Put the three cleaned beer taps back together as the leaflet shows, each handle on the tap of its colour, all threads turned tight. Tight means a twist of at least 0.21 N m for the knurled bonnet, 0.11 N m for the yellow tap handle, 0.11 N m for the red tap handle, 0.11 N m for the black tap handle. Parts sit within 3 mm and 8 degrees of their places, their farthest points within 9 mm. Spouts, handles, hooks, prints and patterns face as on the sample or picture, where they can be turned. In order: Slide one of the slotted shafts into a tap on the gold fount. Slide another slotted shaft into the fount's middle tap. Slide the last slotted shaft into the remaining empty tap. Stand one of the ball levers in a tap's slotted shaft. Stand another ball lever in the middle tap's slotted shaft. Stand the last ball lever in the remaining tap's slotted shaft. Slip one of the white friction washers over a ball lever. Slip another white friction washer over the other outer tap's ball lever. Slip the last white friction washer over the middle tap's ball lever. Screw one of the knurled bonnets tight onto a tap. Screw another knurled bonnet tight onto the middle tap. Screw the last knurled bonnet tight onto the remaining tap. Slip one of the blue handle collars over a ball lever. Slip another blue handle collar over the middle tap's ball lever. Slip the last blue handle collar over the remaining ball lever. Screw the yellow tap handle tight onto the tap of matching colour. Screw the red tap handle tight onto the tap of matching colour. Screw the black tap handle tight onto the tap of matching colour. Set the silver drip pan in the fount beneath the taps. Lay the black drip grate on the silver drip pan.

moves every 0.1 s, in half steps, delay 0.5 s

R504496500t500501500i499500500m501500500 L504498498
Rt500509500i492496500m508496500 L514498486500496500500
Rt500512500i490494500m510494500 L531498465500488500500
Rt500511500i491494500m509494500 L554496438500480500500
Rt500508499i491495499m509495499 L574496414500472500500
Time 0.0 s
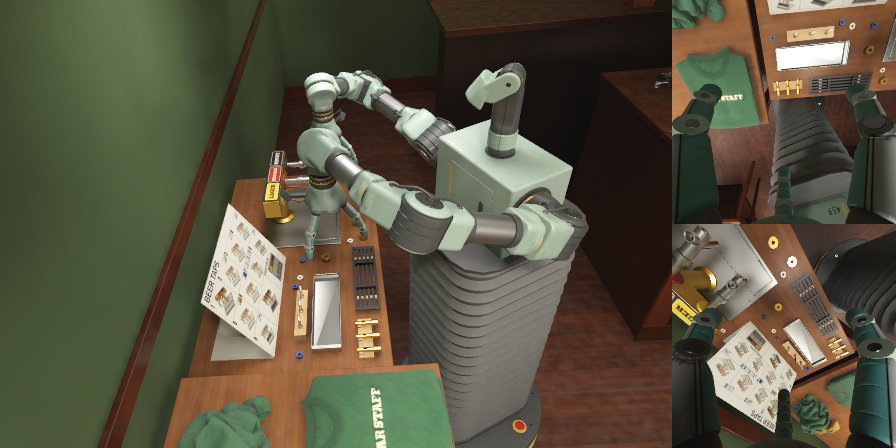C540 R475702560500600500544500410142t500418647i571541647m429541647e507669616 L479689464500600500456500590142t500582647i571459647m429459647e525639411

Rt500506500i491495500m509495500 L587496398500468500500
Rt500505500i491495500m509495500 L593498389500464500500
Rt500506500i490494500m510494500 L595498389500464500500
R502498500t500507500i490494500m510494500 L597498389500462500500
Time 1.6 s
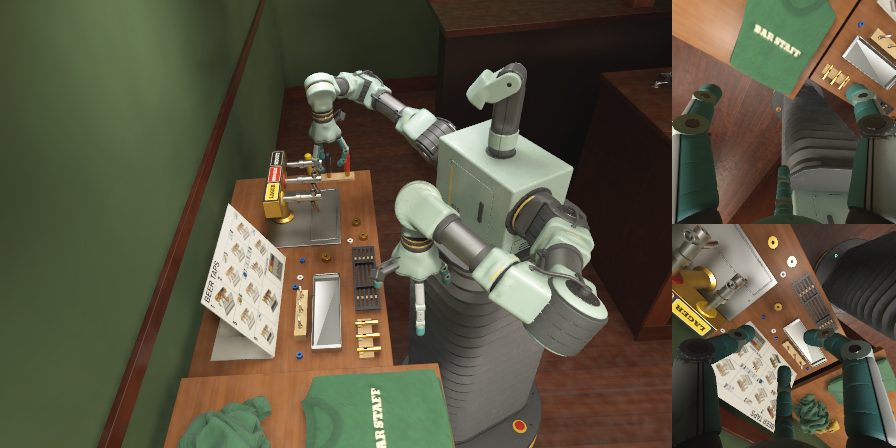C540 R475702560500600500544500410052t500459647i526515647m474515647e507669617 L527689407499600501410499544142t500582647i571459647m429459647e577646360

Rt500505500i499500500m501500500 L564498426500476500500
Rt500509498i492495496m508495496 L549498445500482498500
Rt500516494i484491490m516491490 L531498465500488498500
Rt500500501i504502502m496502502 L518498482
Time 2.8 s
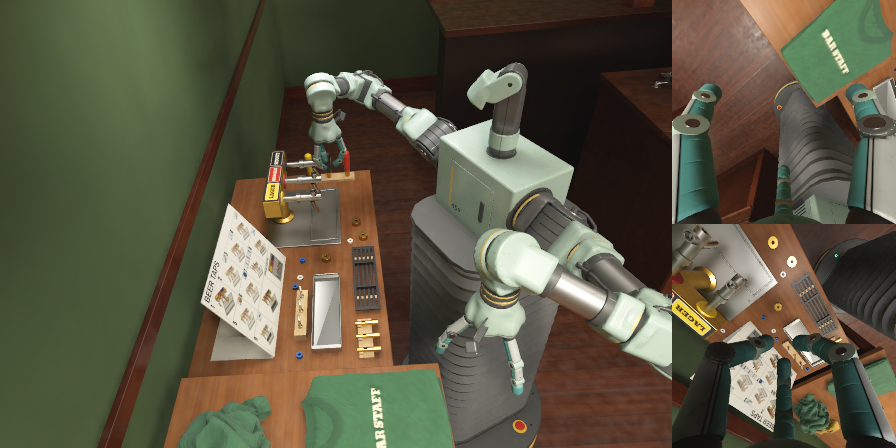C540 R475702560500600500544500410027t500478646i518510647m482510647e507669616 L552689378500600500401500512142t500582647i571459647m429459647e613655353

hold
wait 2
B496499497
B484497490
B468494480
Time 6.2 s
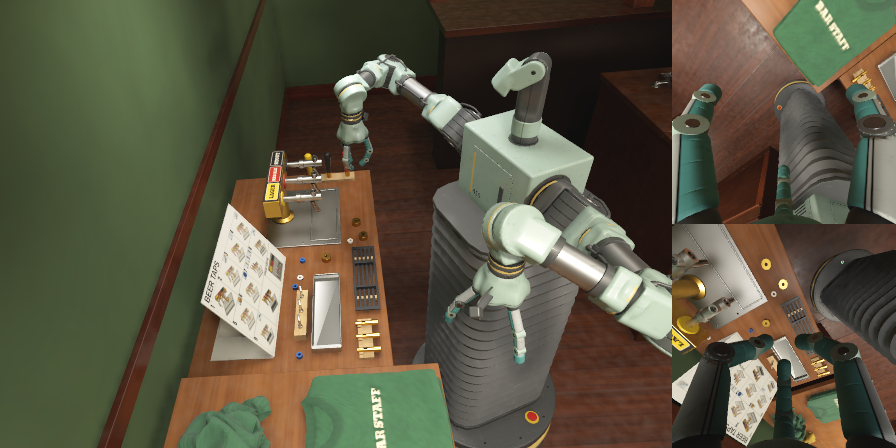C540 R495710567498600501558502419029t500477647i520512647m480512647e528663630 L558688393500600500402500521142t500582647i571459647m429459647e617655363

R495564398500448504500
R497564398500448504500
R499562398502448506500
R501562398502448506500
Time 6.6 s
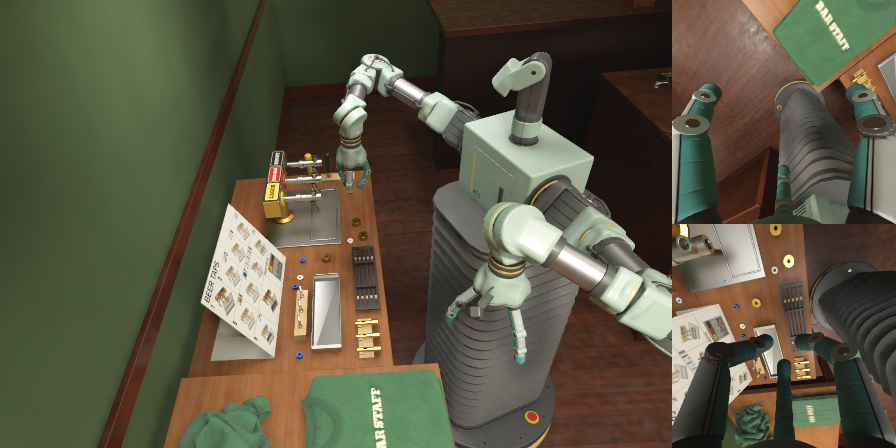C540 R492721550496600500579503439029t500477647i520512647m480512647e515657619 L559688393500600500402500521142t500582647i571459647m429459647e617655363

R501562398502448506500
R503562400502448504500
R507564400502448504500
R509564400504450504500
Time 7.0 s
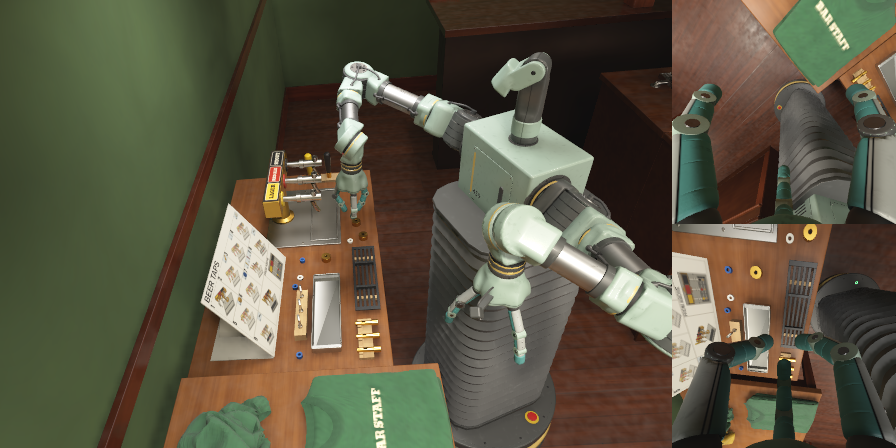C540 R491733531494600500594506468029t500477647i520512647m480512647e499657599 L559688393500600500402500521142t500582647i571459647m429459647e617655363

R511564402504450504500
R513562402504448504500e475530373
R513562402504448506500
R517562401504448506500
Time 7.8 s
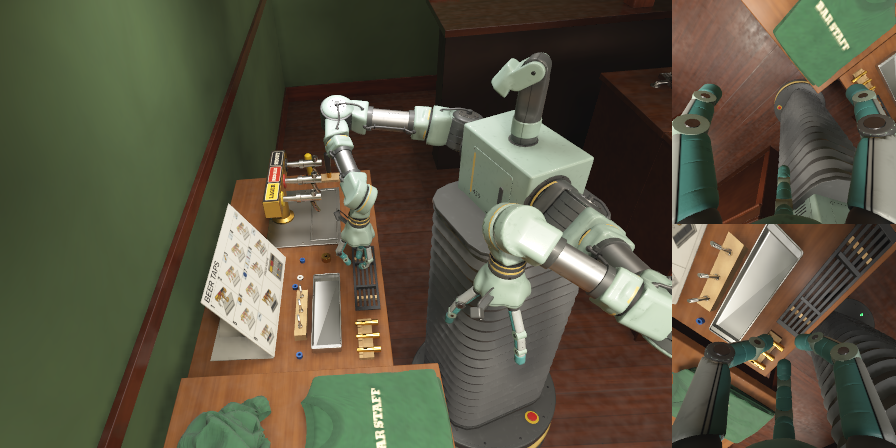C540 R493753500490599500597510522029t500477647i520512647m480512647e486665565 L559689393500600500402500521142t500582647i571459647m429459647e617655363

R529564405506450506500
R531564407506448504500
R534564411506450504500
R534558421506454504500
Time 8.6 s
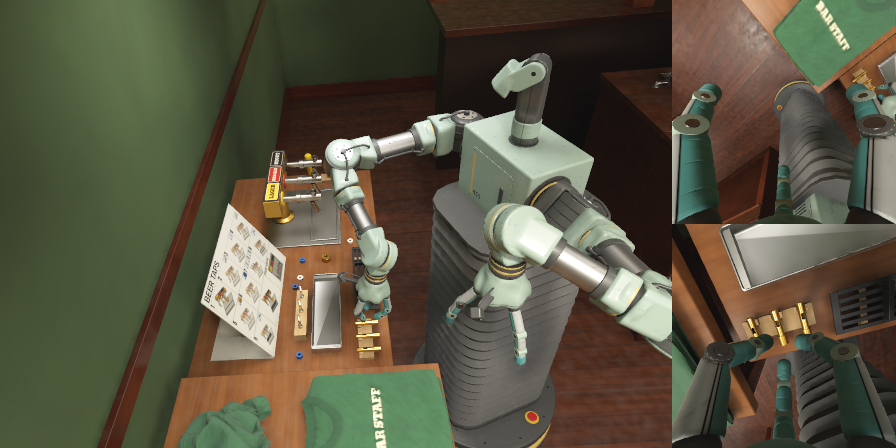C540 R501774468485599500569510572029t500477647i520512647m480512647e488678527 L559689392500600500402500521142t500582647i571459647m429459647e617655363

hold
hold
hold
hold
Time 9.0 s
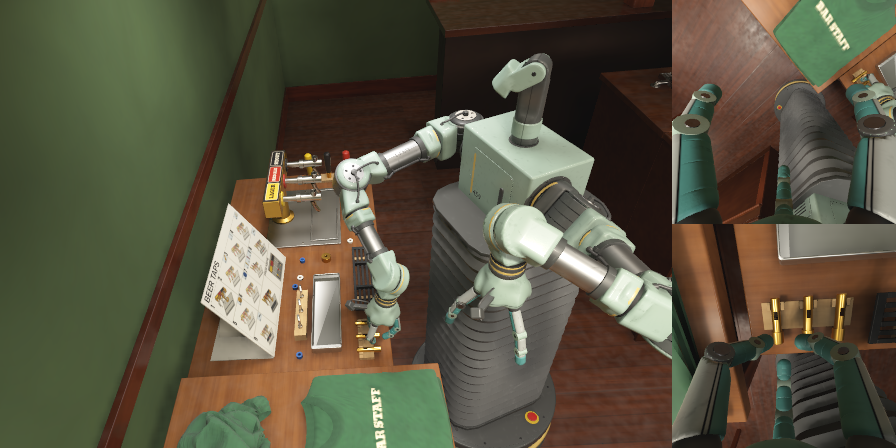C540 R505783457483599500551509585029t500477647i520512647m480512647e494685513 L559689392500600500402500521142t500582647i571459647m429459647e617655363

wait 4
R498498504
hold
hold
hold
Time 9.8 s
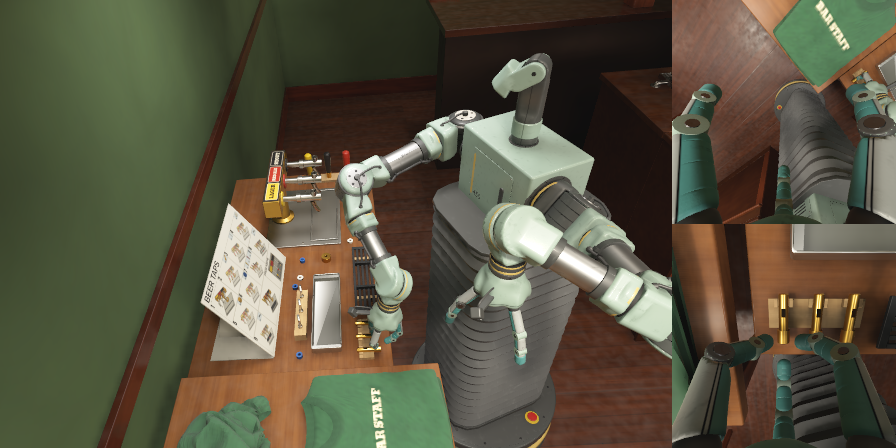C540 R506785455483599500547508588029t500477647i520512647m480512647e496687510 L559689393500600500402500521142t500582647i571459647m429459647e617655363

hold
R506516502498502500500
R508534502
R508546502
R506544502
R502536500
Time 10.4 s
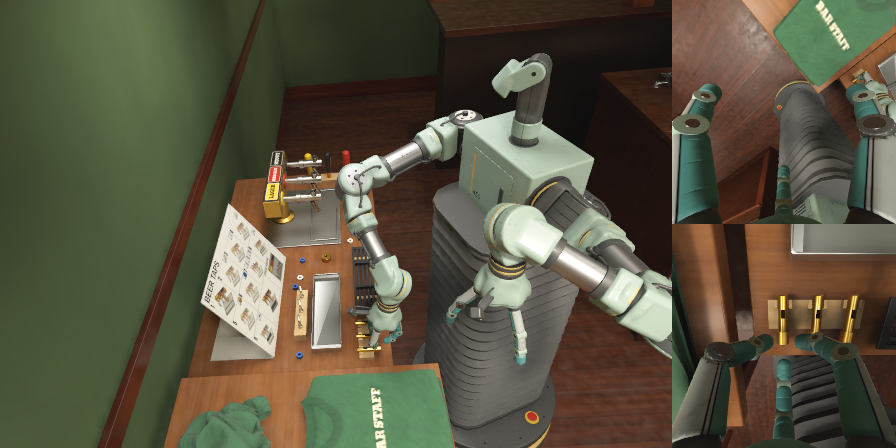C540 R506785456483599500547508588029t500477647i520512647m480512647e495687510 L559689393500600500402500521142t500582647i571459647m429459647e617655363

R502528502
Re508510490
hold
hold
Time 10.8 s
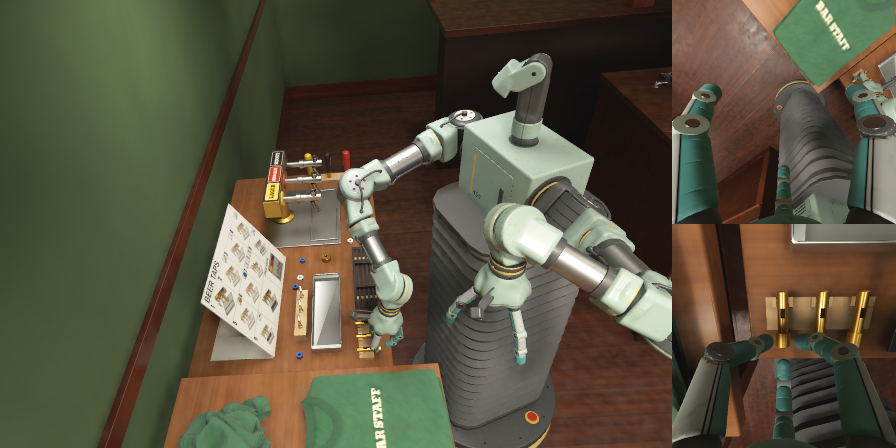C540 R507791456483599500548509587029t500477647i520512647m480512647e496692509 L559689393500600500402500521142t500582647i571459647m429459647e617655363

R502498502t500504500i496498500m504498500
Rt500505500i495497500m505497500
Rt500505500
Rt500505500i495497500m505497500
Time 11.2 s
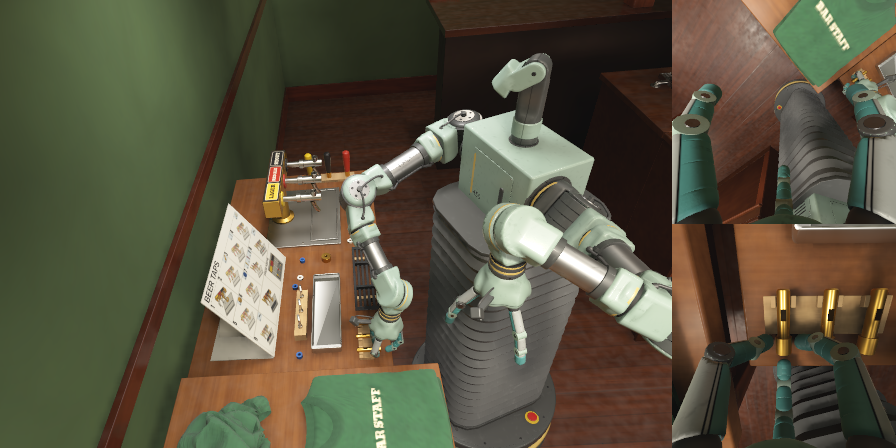C540 R507795456483599500548509587029t500477647i520512647m480512647e497695509 L559689393500600500402500521142t500582647i571459647m429459647e617655363

Rt500503499i495497498m504497498
Rt500509495i487492492m511493493
Rt500515492i481488487m517490488
Rt500516491i480486486m516491489
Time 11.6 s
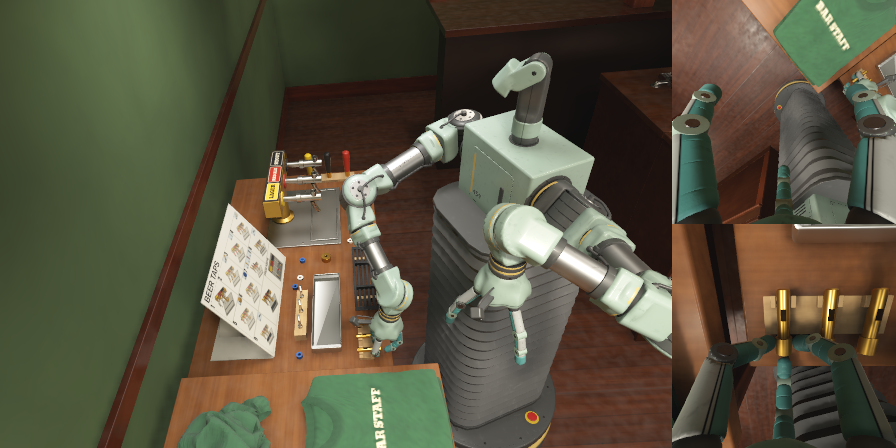C540 R507795455483599499548509587022t500481647i517510647m484510647e498694508 L559689393500600500402500521142t500582647i571459647m429459647e617655363

Ri482486488m513493492
hold
Rt500512494i485487490m509495495
Rt500510495i488489492m506497497
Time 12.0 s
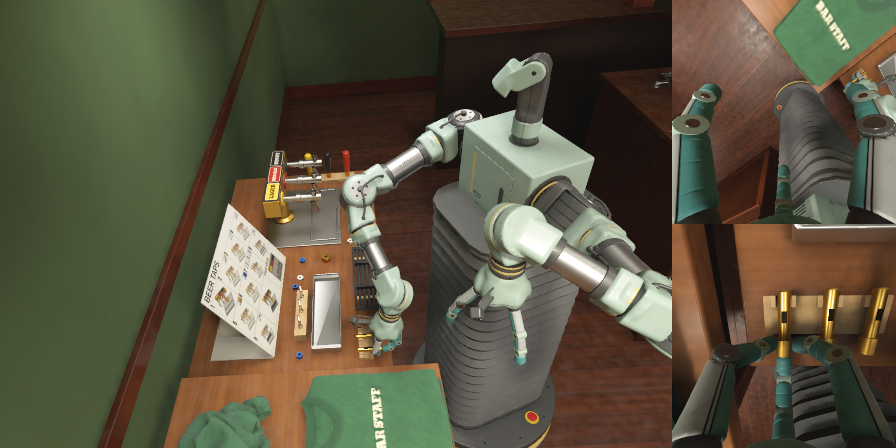C540 R507795455483599499548509587013t500483646i513510646m491505644e498694508 L559689393500600500402500521142t500582647i571459647m429459647e617655363

hold
Ri489488492
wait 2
R500478502
R500460504
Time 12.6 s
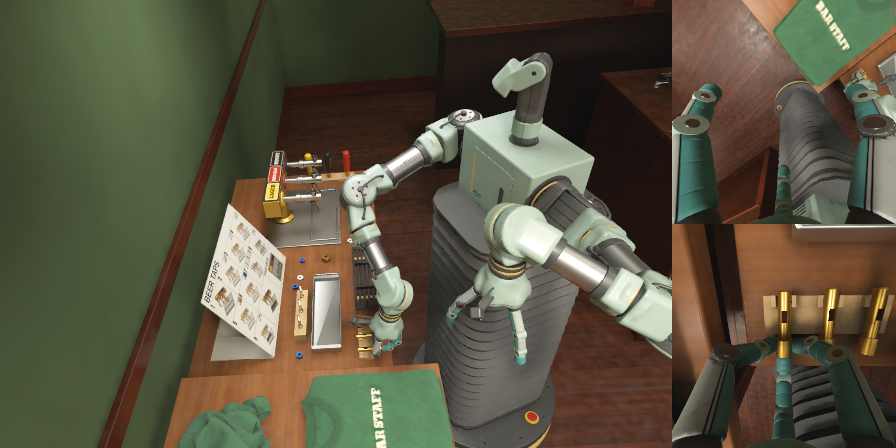C540 R507795455483599499548509587012t500483646i513509646m492505643e498694508 L559689393500600500402500521142t500582647i571459647m429459647e617655363

R490444518
R479438539
R464440569500500502500
R453444595t500512494i487486490m508495495
R449452615500500502500t500514493i485484489m510494494
R451458627500500502500t500516492i483483487m512493492
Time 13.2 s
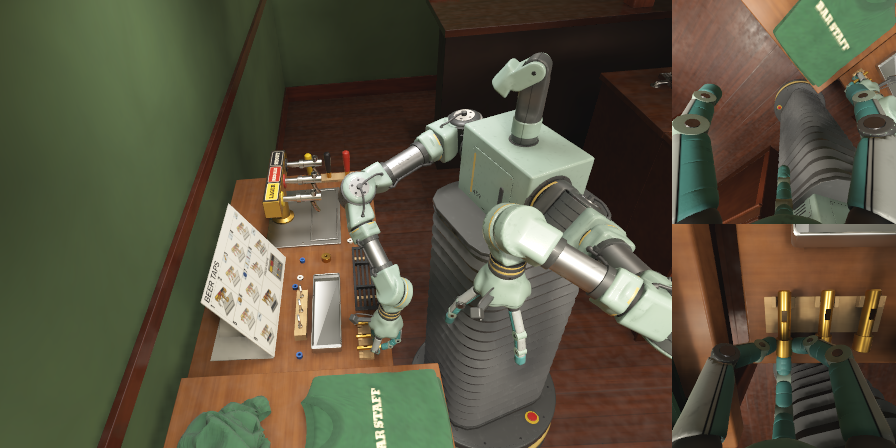C540 R507792456483599499548509587012t500483646i513509646m492505643e497692509 L559689392500600500402500521142t500582647i571459647m429459647e617655363

R458462631500500502500m511494493
R462464633500500504500
R468466635
R472468637e492476634
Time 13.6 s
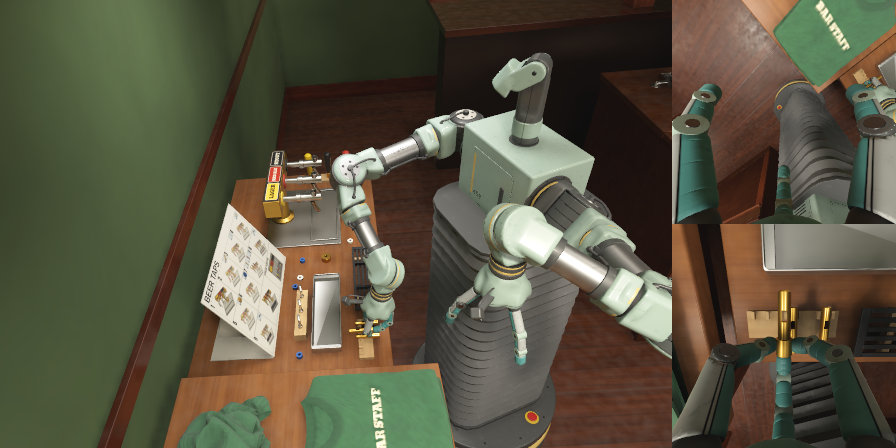C540 R501783466482598499548509587012t500483646i513509646m492504643e492684517 L559689392500600500402500521142t500582647i571459647m429459647e617655363

R476468637e500490650
R478468639500500502500e510494658
R482468639e523500665
R484468638500500504500i484482487e534500663
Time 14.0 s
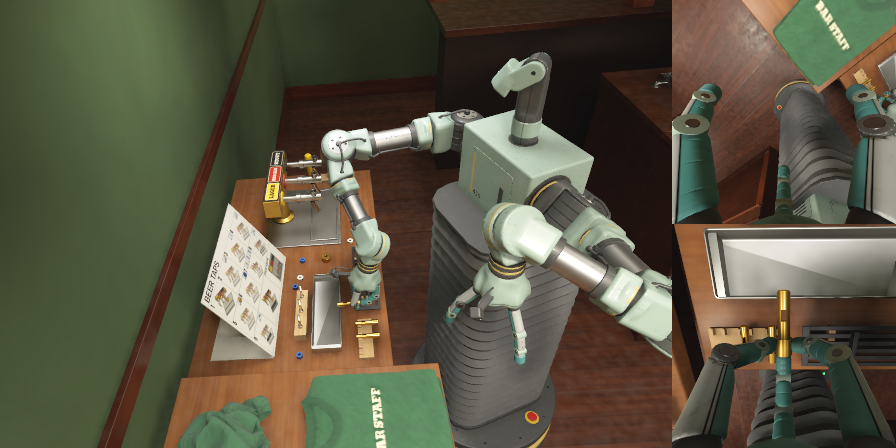C540 R493777487481598499548510587011t500483646i514508646m492504643e486676537 L559689393500600500402500521142t500582647i571459647m429459647e617655363

R488468638e551512667
R490468638e564514664
R494468640502500502500m509495494e578514662
R496468640e592516656
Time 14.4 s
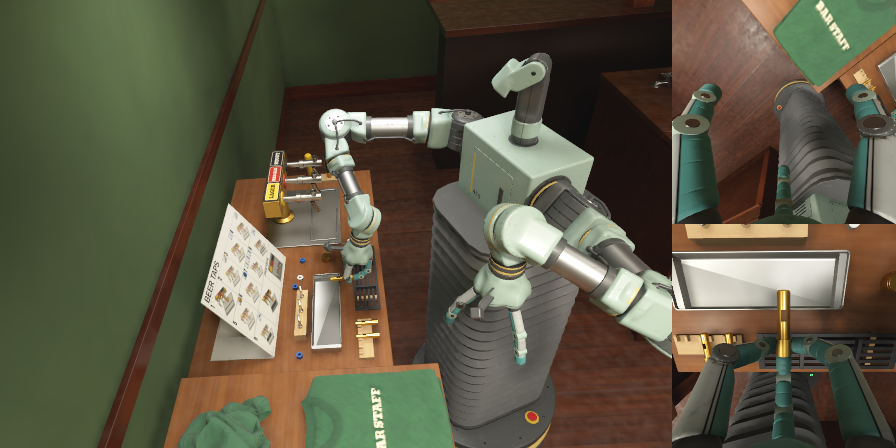C540 R488772509480598499548511587011t500483646i514508646m492504643e485673561 L559689393500600500402500521142t500582647i571459647m429459647e617655363

R498468638500500504500e608522653
R500468640e620520639
R500468640t501517491m509495495
R502468640500500502500
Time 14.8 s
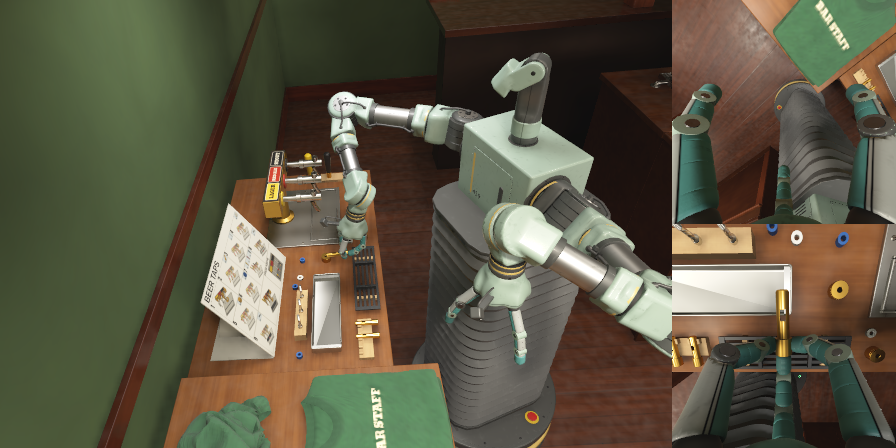C540 R485768531478598499548512587011t500483646i514508646m493504643e491674589 L559689393500600500402500521142t500582647i571459647m429459647e617655363

R504468636500500504500
R504470634
R503472622
R503476606i483482486m508495495
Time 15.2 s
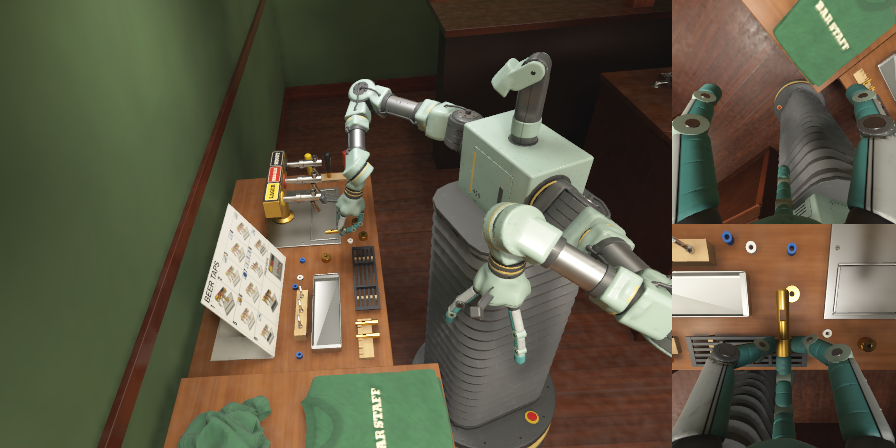C540 R484763554477597499547512587011t500483646i514508646m493504643e508676615 L559688393500600500402500521142t500582647i571459647m429459647e617655363

R500482580502500502500
R498488556
R495492532
hold
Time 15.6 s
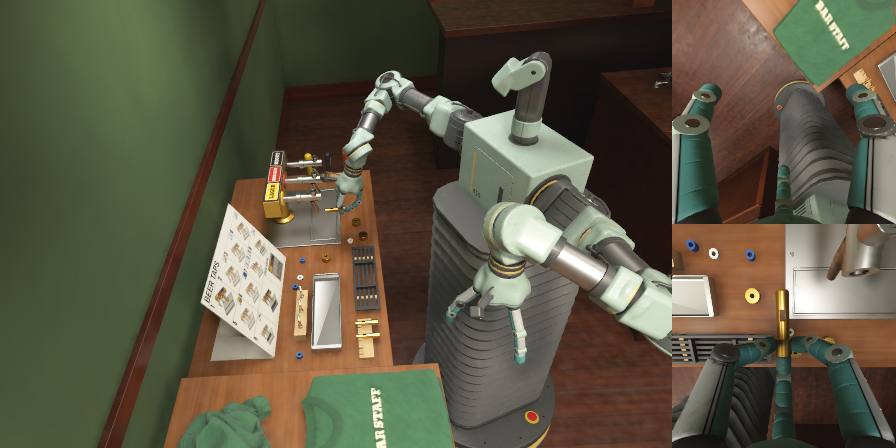C540 R484758576475597498547513587011t500483646i514508646m493504643e530679633 L559688393500600500402500521142t500582647i571459647m429459647e617655363

Rt501517491m507496496
hold
hold
R504496500
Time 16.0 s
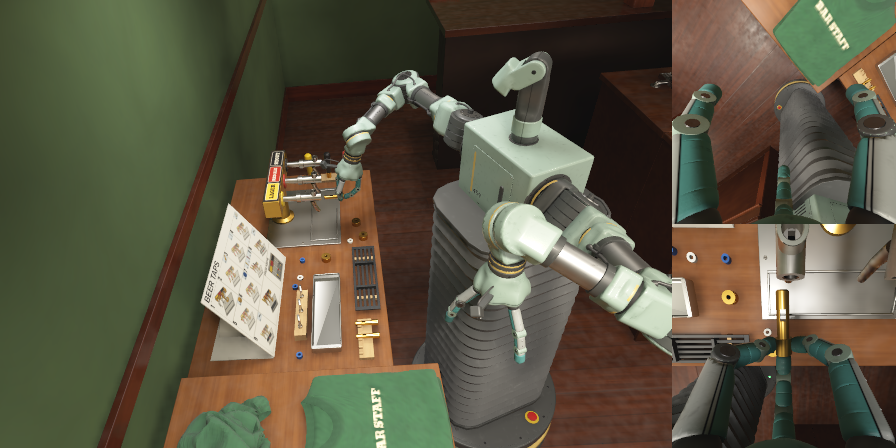C540 R483755589474597499547513587011t500483646i514508646m492504643e545682639 L559688393500600500402500521142t500582647i571459647m429459647e617655363

hold
hold
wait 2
Rt501517491i483481486m506496497
R502496498
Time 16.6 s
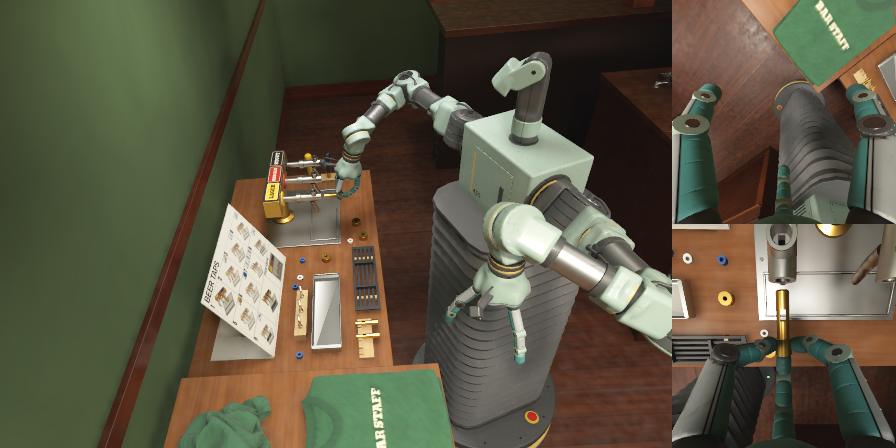C540 R483755590474597499547513587012t500483646i514508646m492504643e546682640 L558688393500600500402500521142t500582647i571459647m429459647e617655363

R502496496
hold
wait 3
R500498500500502498500
R494498502500502494500
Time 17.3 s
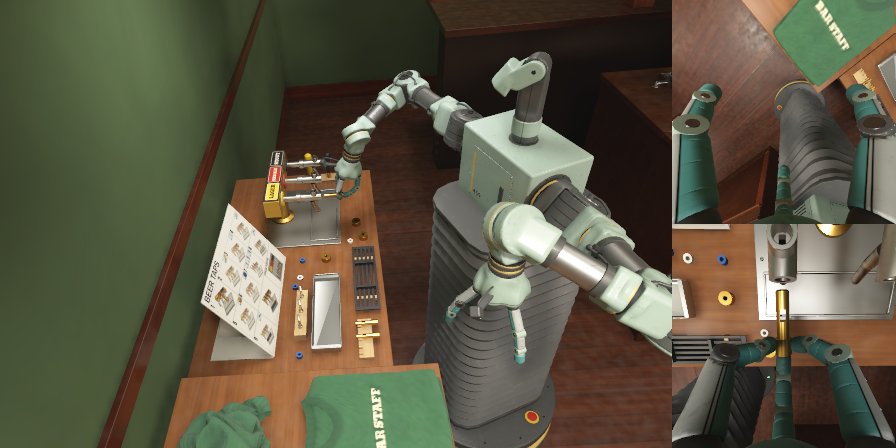C540 R483755590474597499547513587012t500483646i514508646m492504643e546682640 L559688393500600500402500521142t500582647i571459647m429459647e617655363

R490496502500504490500
R486496500
R486496500t501517490m505497497
R486496500500502498500
R488496500
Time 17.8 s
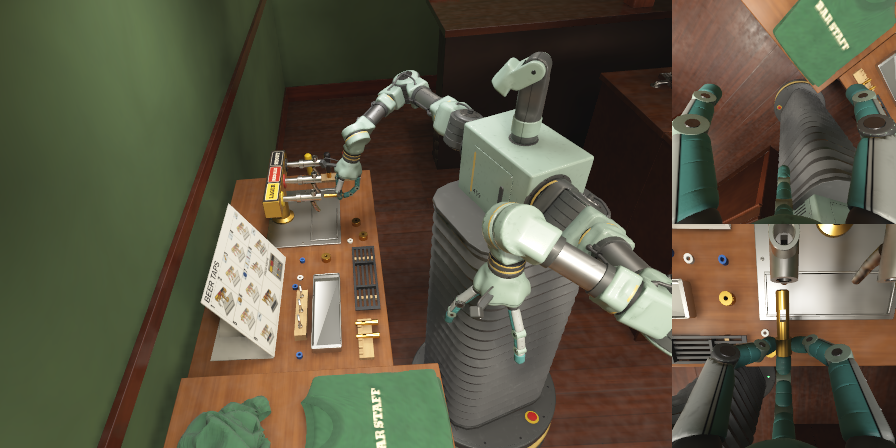C540 R483755590475597499548513587012t500483646i514508646m492504643e545682640 L559688393500600500402500521142t500582647i571459647m429459647e617655363

R488496498
R486496500
R486496500t501517491i484481486
R486496500
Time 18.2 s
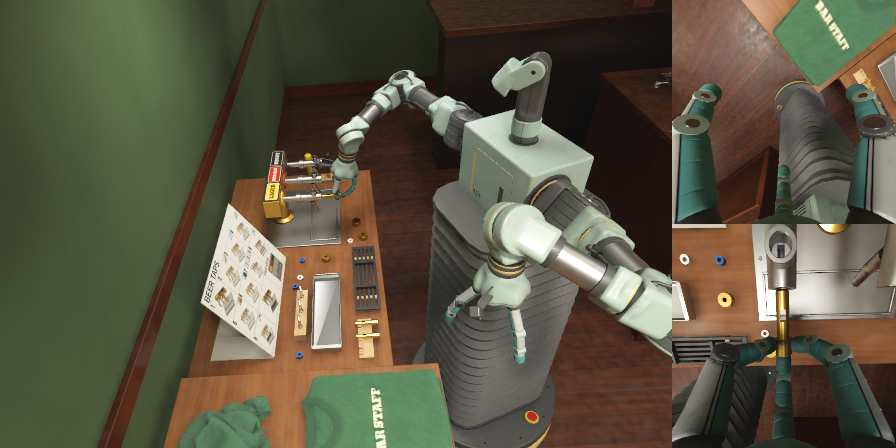C540 R480755590479598500549511586012t500483646i514508646m492504643e542681638 L558688393500600500402500521142t500582647i571459647m429459647e617655363

R488496500
R488496498
R488496498
R486496500
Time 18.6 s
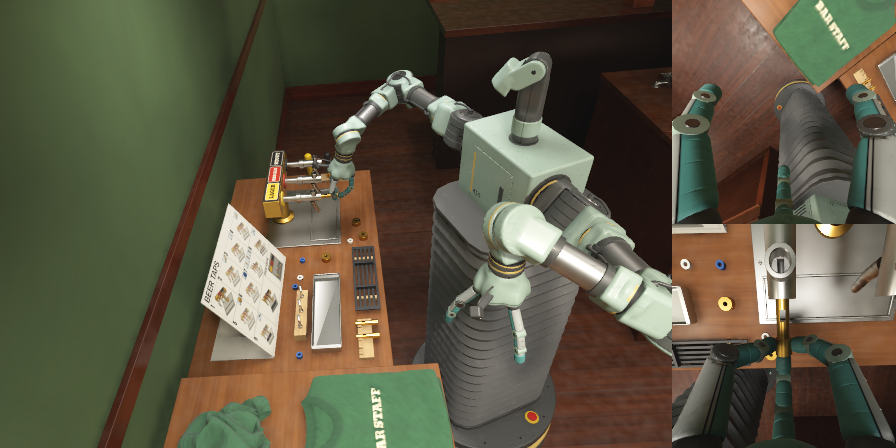C540 R477755590480598500550511586012t500483645i514508646m492504643e539680637 L559688393500600500402500521142t500582647i571459647m429459647e617655363

R486496500t501517491m504496498
R486496500
R488496498
R488498500
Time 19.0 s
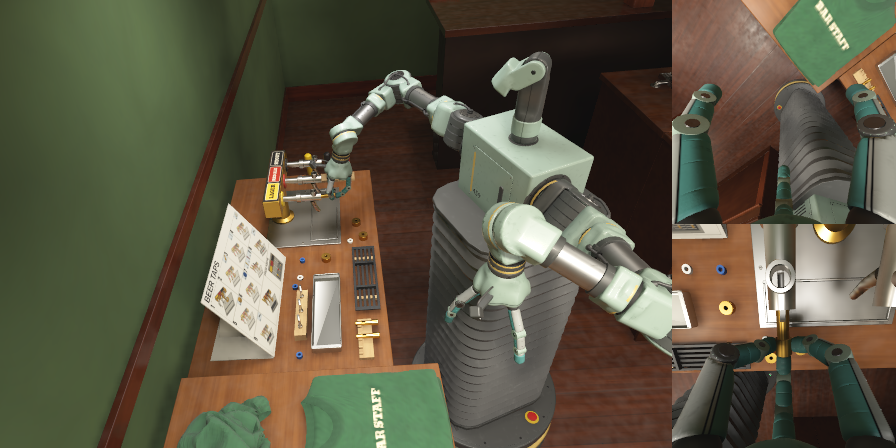C540 R475755590480598500550511586012t500483645i514508646m492504643e538680637 L558688393500600500402500521142t500582647i571459647m429459647e617655363

R488498500
R486496500t501517491
R486496500t501517491
R486496500t501517491
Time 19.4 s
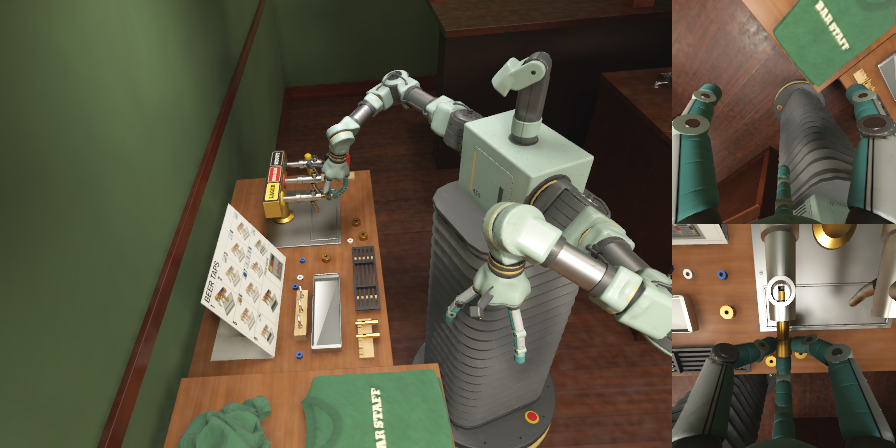C540 R473755590480598500550511586012t500483645i514508646m492504643e536680636 L558688393500600500402500521142t500582647i571459647m429459647e617655363

R486496498t501517491i483481486
R488496498t501517491
R492496500t501517491
Rt501517491i484481486
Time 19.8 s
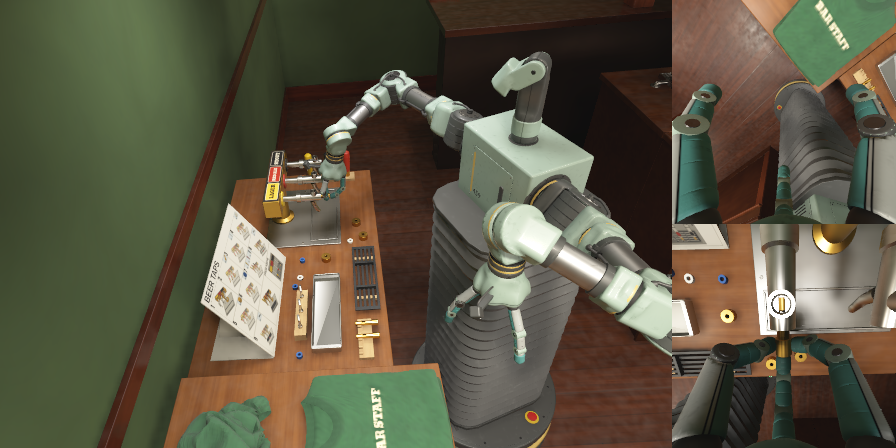C540 R470755590480598500550511586012t500483645i514508646m492504644e534679635 L558688393500600500402500521142t500582647i571459647m429459647e617655363

Rt501517491
Rt501517491
Rt501517491
Rt501517491
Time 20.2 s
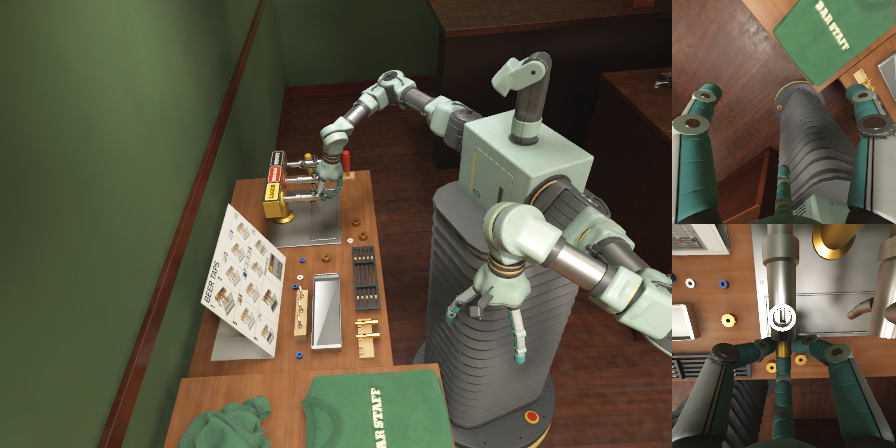C540 R468755590480598500550511586012t500483645i514508646m492504644e532679634 L558688393500600500402500521142t500582647i571459647m429459647e617655363

Rt501509496i491491494m502498499
Rt500499500i499500500m501500500
Rt500498500i501501500m499501500
Rt500497500i503501500m498501500
Rt500497500i503501500m496502500
R500498500
Rt500498500
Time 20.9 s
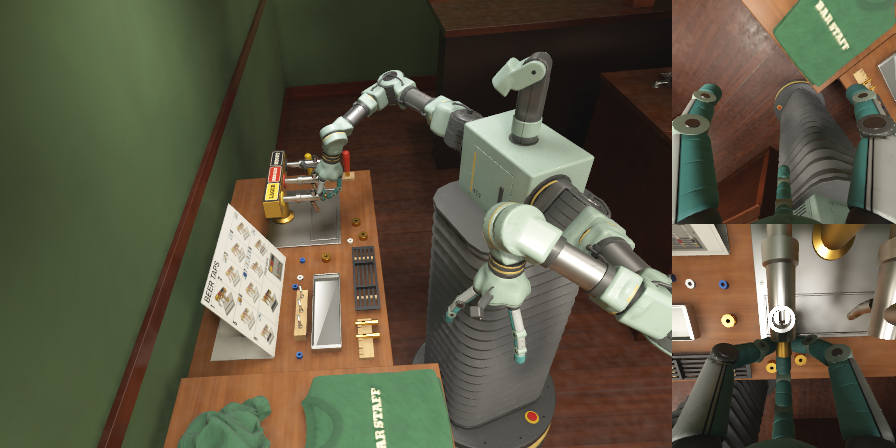C540 R468755590480598500550511586012t500483645i514508646m492504644e532679634 L559688393500600500402500521142t500582647i571459647m429459647e617655363

Rt500498500
Rt500498500
Rt500498500
hold
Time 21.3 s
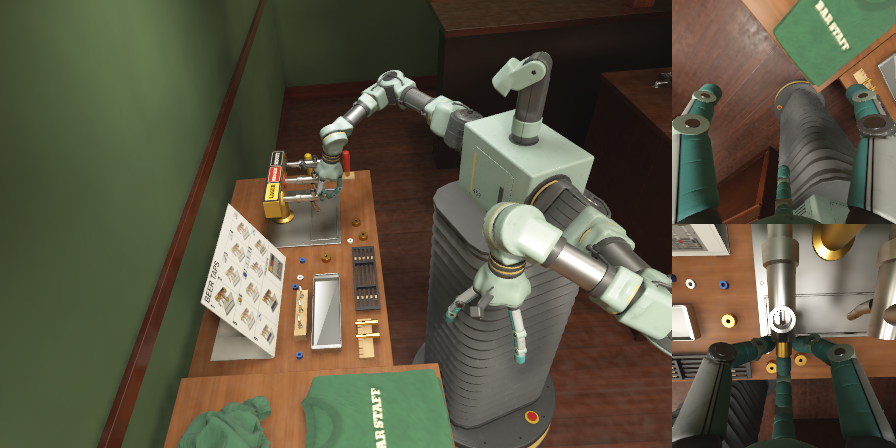C540 R468755590480598500550511586018t500480646i516510646m489506644e532679634 L559688393500600500402500521142t500582647i571459647m429459647e617655363

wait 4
R502498502
hold
Rt500501501
hold
Rt500501500
hold
R504494502t500501499
R512476502
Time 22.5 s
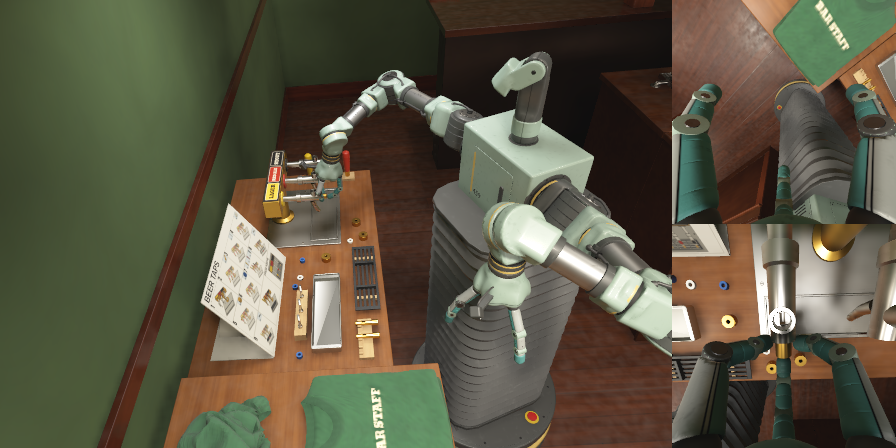C540 R467755590479598500550511586022t500477646i517510646m487507644e532679634 L559688393500600500402500521142t500582647i571459647m429459647e617655363

R522454497t500502500
R533442477t500502500
R543444451i502500500m496502501
R544464415t500499501i502501500m495503502
R543490387m494504502
R541514371500500498500
R540528365t500499500
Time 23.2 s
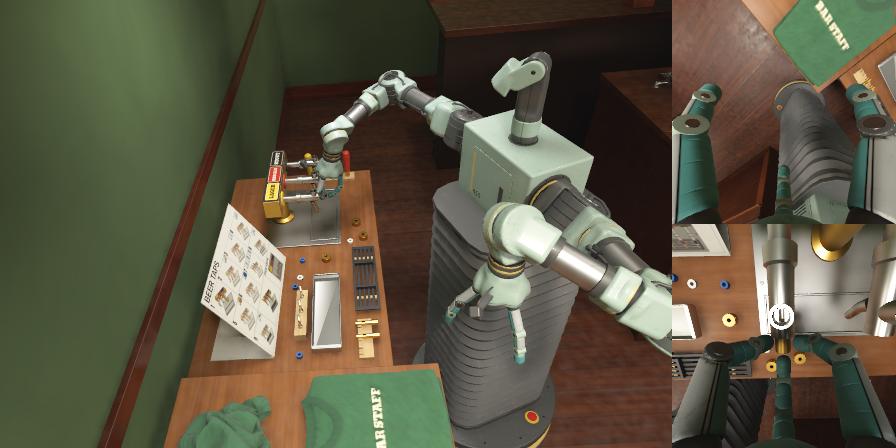C540 R469751590479598500550511586021t500479646i518510646m487507644e534679635 L558688393500600500402500521142t500582647i571459647m429459647e617655363

R538534365500498498500e394488421
R538536367e389492407
R538540367
R540542369
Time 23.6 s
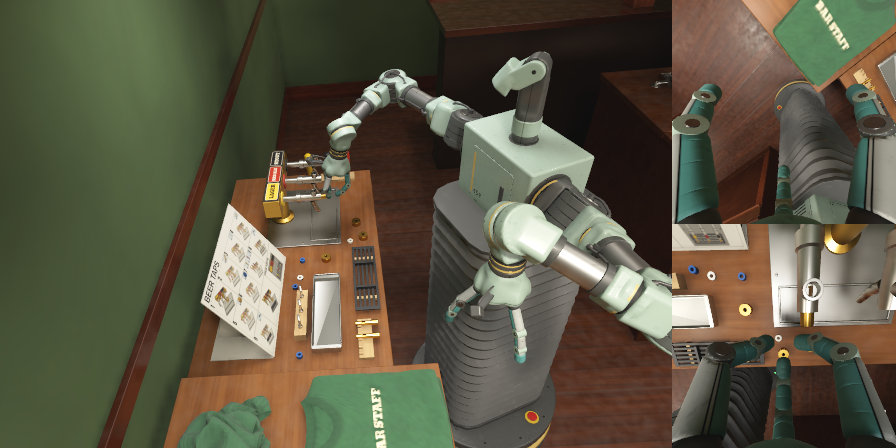C540 R476746576479598500550511586027t500478647i519511646m482510646e527677631 L559688393500600500402500521142t500582647i571459647m429459647e617655363

R540546369
R540546369498500498500
R538546369
R540548369e428538354
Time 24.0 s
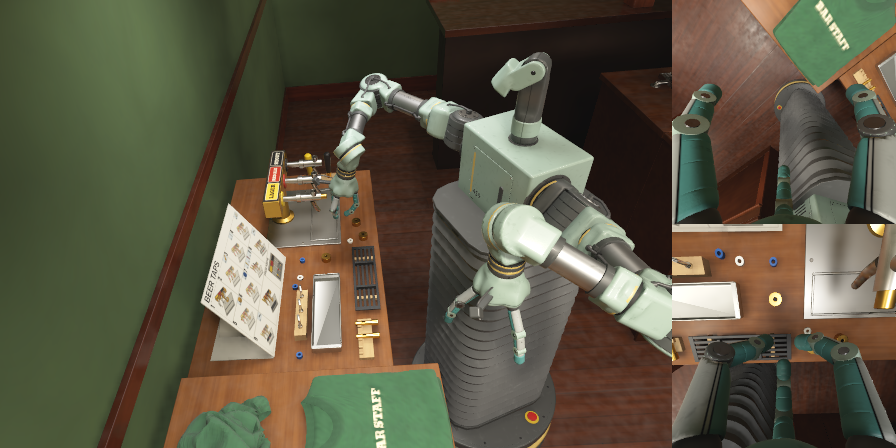C540 R481752557480598500549510586029t500477646i519511646m481511646e515675621 L558689393500600500402500521142t500582647i571459647m429459647e617655363

R541548371e440542352
R541550371500500500500e452548351
R541550373
R541552373500500498500
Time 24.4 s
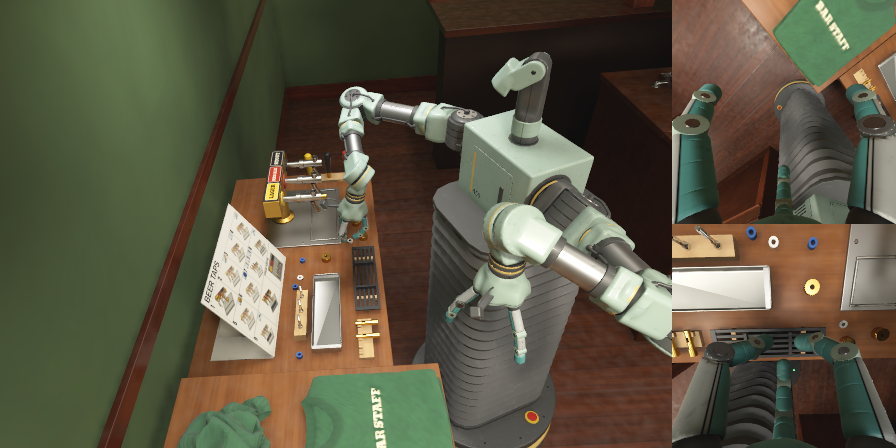C540 R488759536481598500549509587029t500477646i519511646m481511646e498679602 L559688393500600500402500521142t500582647i571459647m429459647e617655363

R541554375
R541554381
R539552391
R533548407
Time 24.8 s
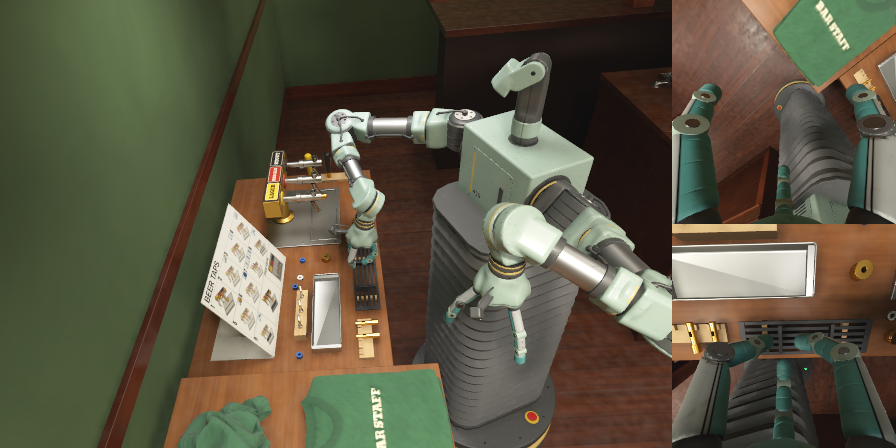C540 R494767514481598500549509586029t500477646i519511646m481511646e488685578 L559689393500600500402500521142t500582647i571459647m429459647e617655363

R526540431
R517532456
R509518478
R506508492
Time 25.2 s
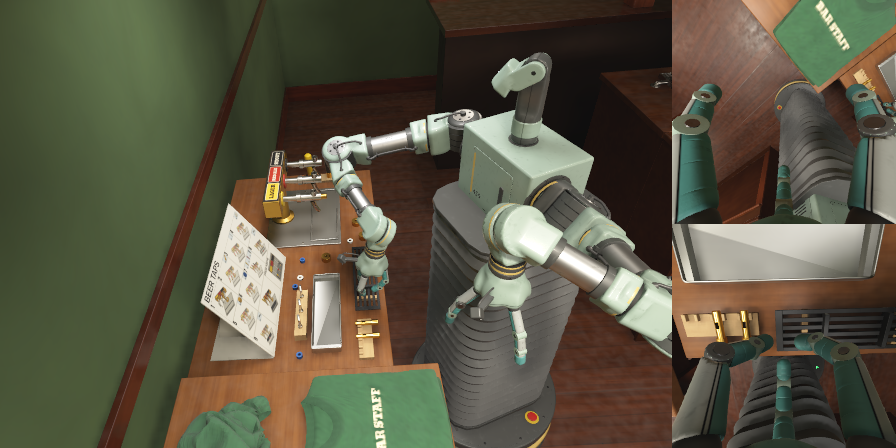C540 R500776494482598501550508586029t500477646i519511646m481511646e486695555 L559689392500600500402500521142t500582647i571459647m429459647e617655363

hold
hold
hold
hold
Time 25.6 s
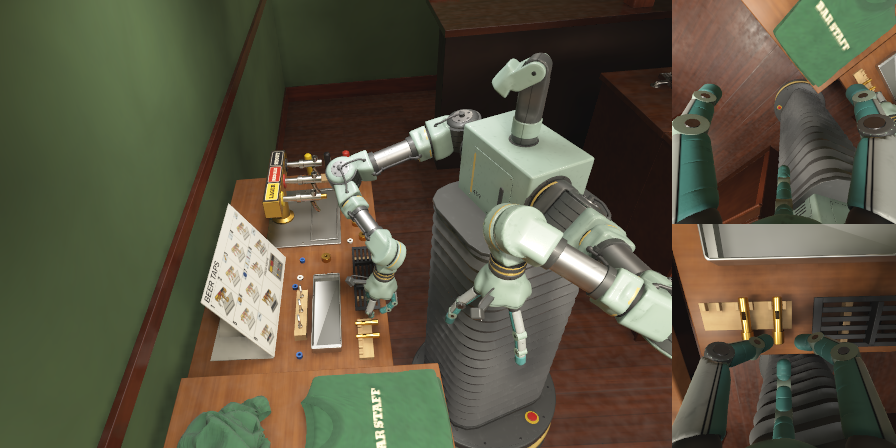C540 R505784480482598501550508586029t500477646i519511646m481511646e489703540 L559689392500600500402500521142t500582647i571459647m429459647e617655363

hold
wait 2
R500498504
hold
R500498504
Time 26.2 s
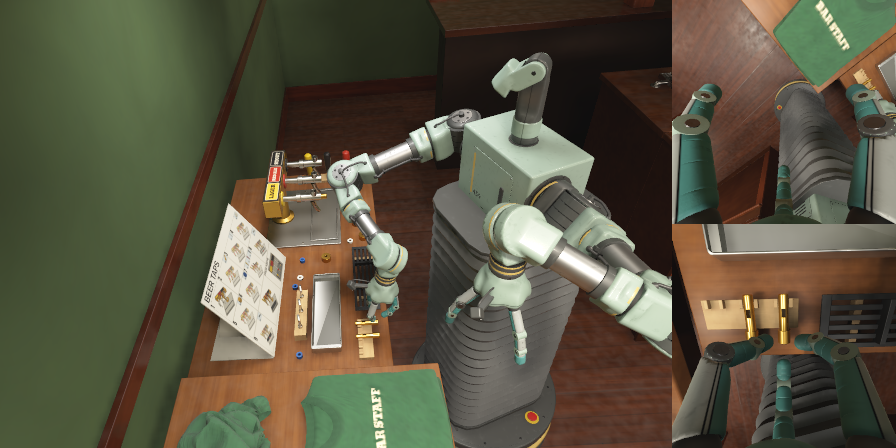C540 R506785479482598500549509586029t500477646i519511646m481511646e489703539 L559689393500600500402500521142t500582647i571459647m429459647e617655363

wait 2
R504516502500498500500
R506534502500496500500
R506546502
R502544502
R502536502
R502528502
R502516504
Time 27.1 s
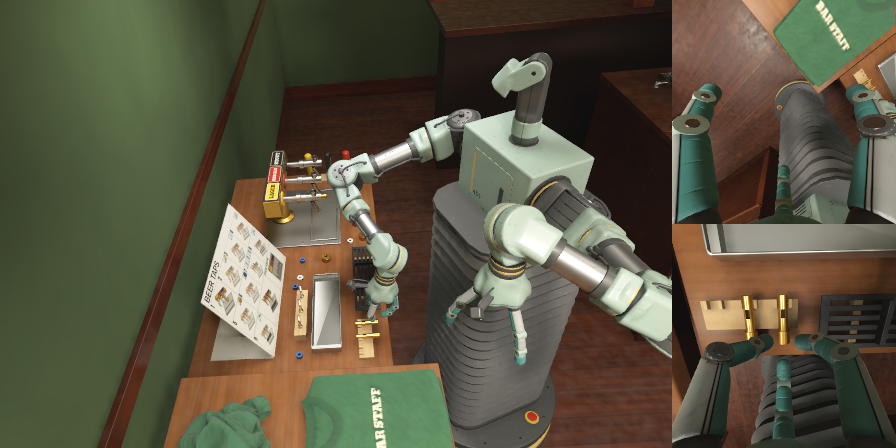C540 R506785479482598500549509587029t500477646i519511646m481511646e489703540 L559689393500600500402500521142t500582647i571459647m429459647e617655363

hold
R500500502
Rt500504500i497498500m503499500
Rt500505500i496498500m504498500
